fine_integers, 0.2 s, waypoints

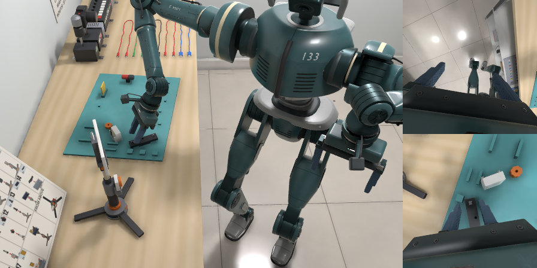R 326 -432 58, 41 -26 -87, -55 -84 -1, 42. L 387 253 353, 0 0 -100, 0 -100 0, 110. Base. Camera 1003 269 1025, -59 -37 -71, -53 85 0
32613,-43227,5761,27957,-8351,7284,4194,38704,25280,35319,-31414,-18,2,11000,0,0,0

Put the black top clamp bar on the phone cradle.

32702,-43328,3581,27953,-8348,7281,4193,38680,25283,35358,-31414,-18,1,11000,-52,-11,5
